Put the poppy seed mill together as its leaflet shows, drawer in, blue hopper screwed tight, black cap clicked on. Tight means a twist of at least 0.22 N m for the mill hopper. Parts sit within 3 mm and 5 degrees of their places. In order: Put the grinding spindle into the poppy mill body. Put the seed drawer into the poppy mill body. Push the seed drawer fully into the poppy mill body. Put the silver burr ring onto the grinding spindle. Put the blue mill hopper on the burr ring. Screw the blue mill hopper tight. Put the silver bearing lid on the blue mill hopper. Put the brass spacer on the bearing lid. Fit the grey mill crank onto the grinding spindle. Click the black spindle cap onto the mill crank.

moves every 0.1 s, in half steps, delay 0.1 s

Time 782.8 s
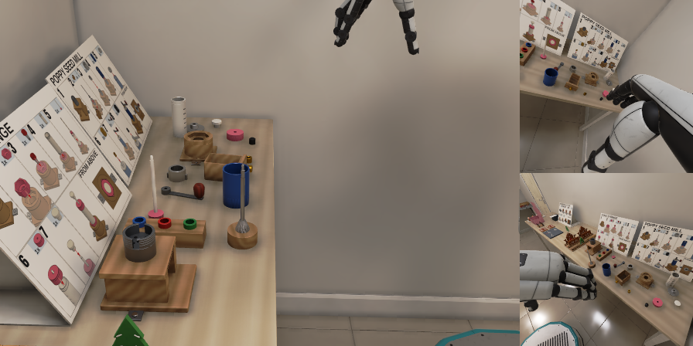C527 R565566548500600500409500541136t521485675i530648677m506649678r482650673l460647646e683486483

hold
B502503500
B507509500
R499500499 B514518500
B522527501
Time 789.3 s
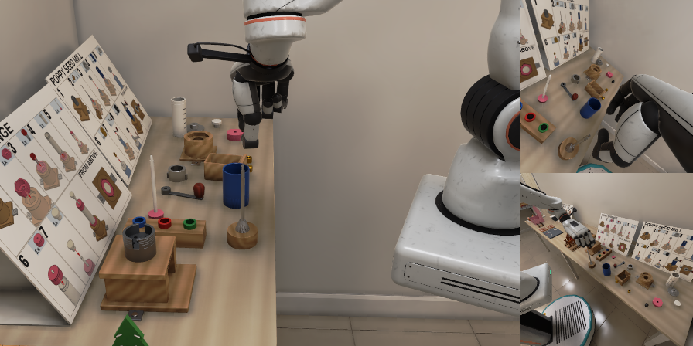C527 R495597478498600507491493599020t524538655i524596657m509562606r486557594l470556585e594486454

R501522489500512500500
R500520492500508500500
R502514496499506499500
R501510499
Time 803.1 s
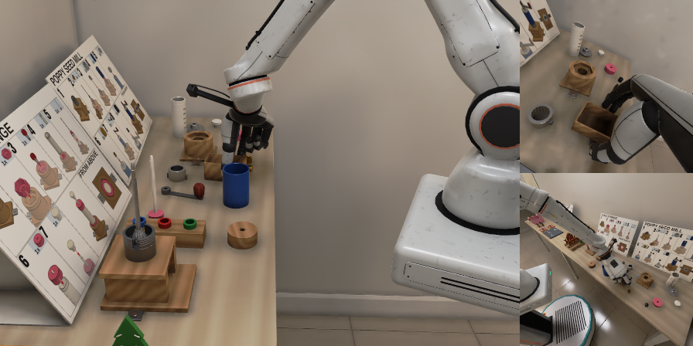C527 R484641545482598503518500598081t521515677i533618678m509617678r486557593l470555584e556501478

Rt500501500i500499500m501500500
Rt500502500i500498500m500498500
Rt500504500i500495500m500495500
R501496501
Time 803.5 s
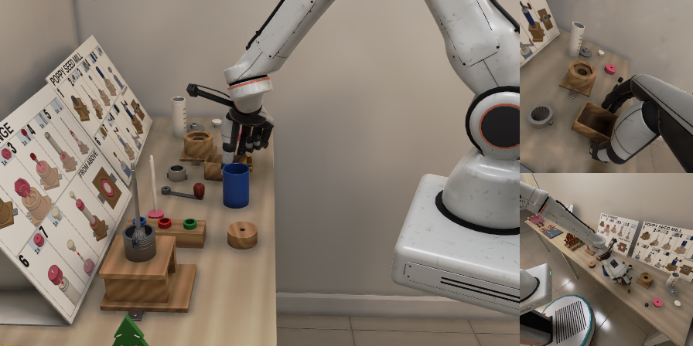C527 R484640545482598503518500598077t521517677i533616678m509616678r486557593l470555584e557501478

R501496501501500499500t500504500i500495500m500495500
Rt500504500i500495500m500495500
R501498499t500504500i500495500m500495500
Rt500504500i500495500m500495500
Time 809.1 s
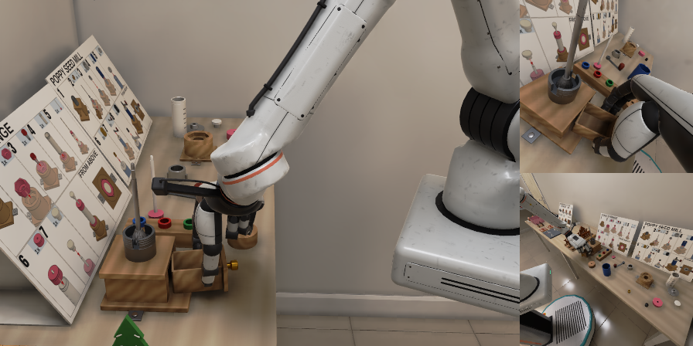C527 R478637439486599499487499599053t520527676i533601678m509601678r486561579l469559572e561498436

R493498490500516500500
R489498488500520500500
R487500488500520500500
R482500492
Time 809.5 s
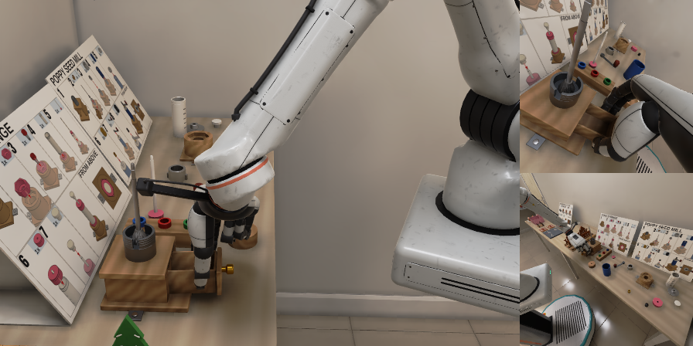C527 R476637436485599501499499600052t521527676i533601678m509601678r486561579l469559572e558500434

R480500499500504500500
R480498502
R480498502
R490498501
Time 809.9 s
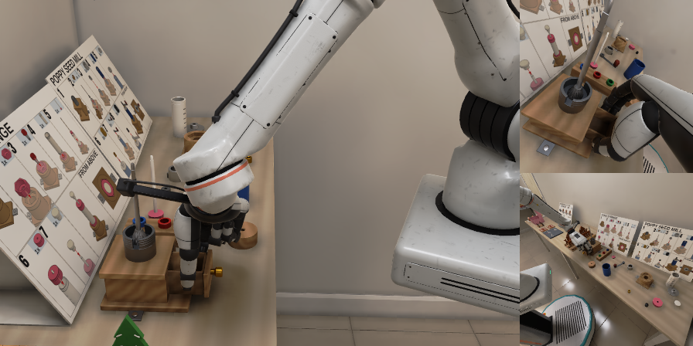C527 R472637436485599501503499600052t521527677i533601678m509601678r486561579l469559572e554503433

hold
hold
Rt501515498i500493499m500493498
Rt500505499i500498499m500497499
Rt500499500i500501500m500501500
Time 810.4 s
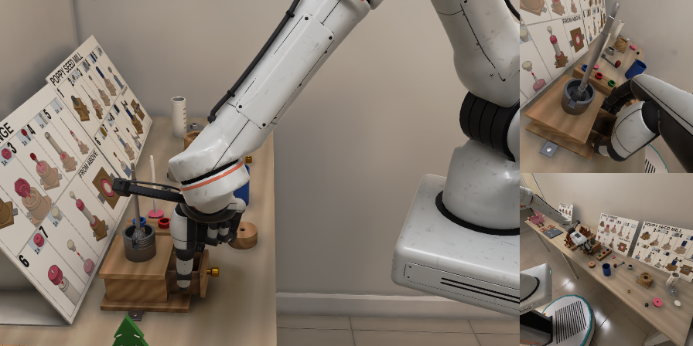C527 R471637436485599501503499600053t522527677i533601678m509601678r486561579l469559572e553503433

Rt500499500i500501500m500501500
Rt500499500i500502500m500502500
R501498501t500498500i500503500m500502500
Rt500495500i500507500m500506500r500499502l500499502
Rt500490500i500512500m500511500
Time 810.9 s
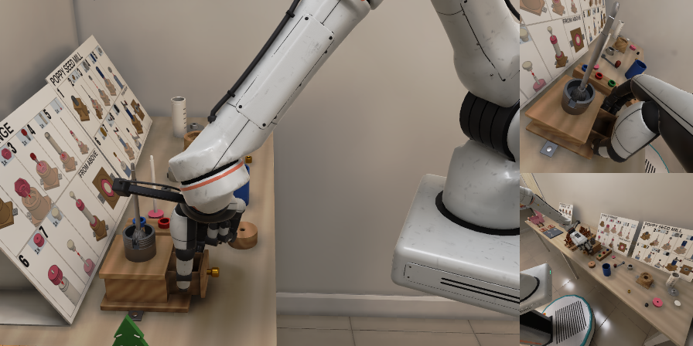C527 R471637436485599501503499600058t521525677i533604678m509604678r486561579l469559572e553503433

Rt500493500m500510500r500497508l501497507
Rr500498506l501498504
Rr500496506l501498508
Rm500501500r500498505
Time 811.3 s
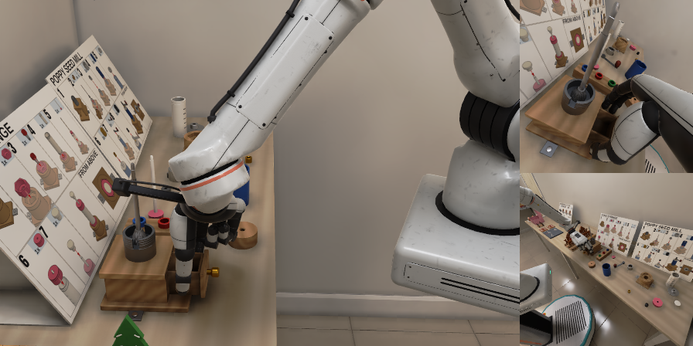C527 R471637436485599501503499600078t521516677i534616678m509615678r486558587l469556578e553503433

R504498502l501499505
R520498501r500500503
R537498502499500501500r500501502
R549496501r500501502l500500501
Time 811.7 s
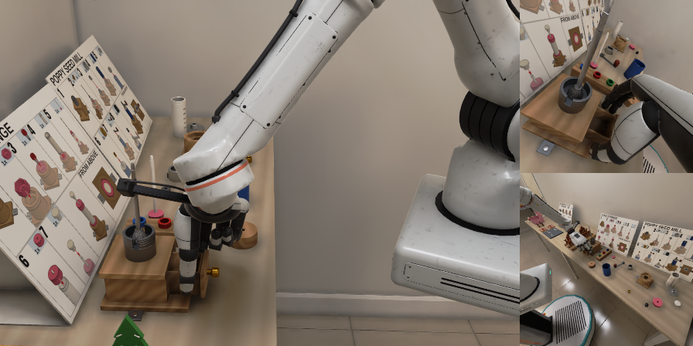C527 R473637436485599501503499600078t521516677i534616678m509616678r486556592l470555584e554503433

R557496500499498501500t500501500
R551496494500498503500
R542496490
R527496482499500501500
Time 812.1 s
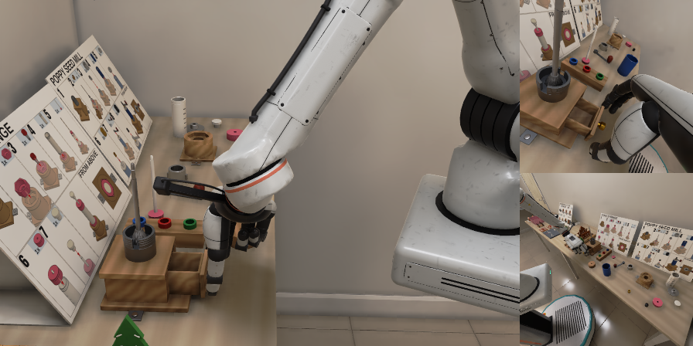C527 R484637435483599501501500600078t521517677i533616678m509616678r486557593l470555585e561498434

R514496477
R504498472500500500500
R495500470
R476500482
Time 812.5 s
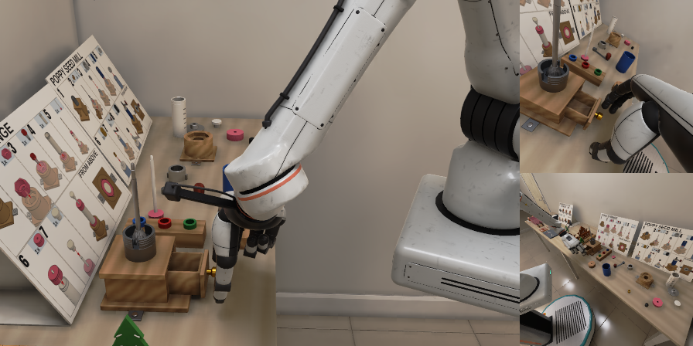C527 R486636429482598500502500600078t521517677i533616678m509616678r486557593l470555585e563498432

R456498496
R445498501
R443498500
R455498500
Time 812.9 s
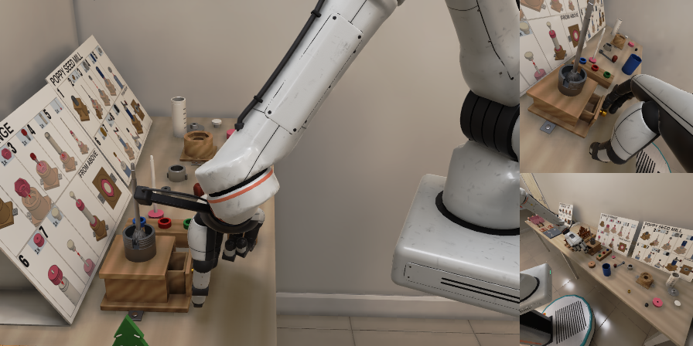C527 R476636427483598500502500600078t521517677i533616678m509616678r486557593l470555585e558501430

R470498503
R486498502
hold
R508494500i501501500
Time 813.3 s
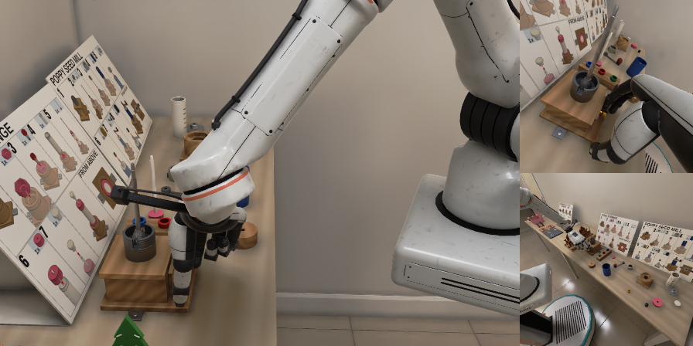C527 R471636428483599500502500600078t521517677i533615678m509616678r486557593l470555585e554504430

R520486501i502501500
R517464501
R508442500
R503428500i499500500
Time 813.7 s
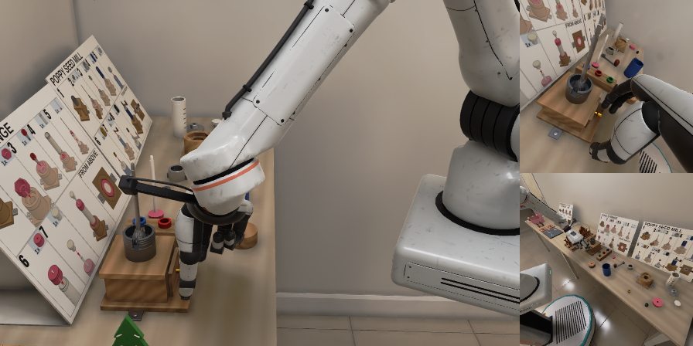C527 R473631428482598500501500600078t521517677i534616678m509616678r486557593l470555585e557501431

R503426500500500500500i499500500
R501438501
R501458501
R501482501
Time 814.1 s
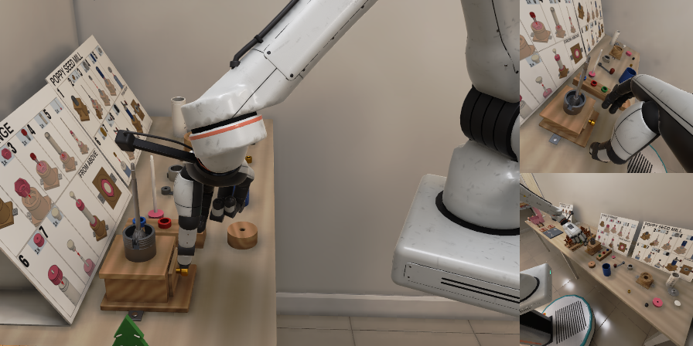C527 R473617428482598500501500600078t521517677i533616678m509616678r486557593l470555585e565496435

R501494501
hold
hold
R500498518
R495498539500498500500
